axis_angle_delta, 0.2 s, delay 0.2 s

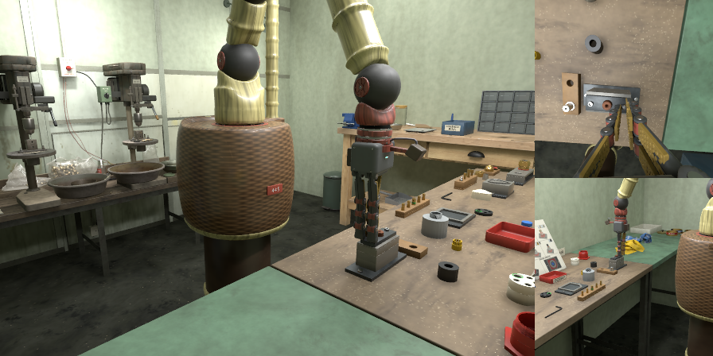R 589 -94 906, 1 0 -100, 18 -98 0, 9. Base. Camera 963 -682 1174, -74 63 -23, 65 76 -1

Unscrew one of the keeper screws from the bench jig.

position: 0.1 -0.4 0.0; rotation: 0.00 0.00 1.00 35.9; gripper: 0.5
base: 0.0 0.0 0.0
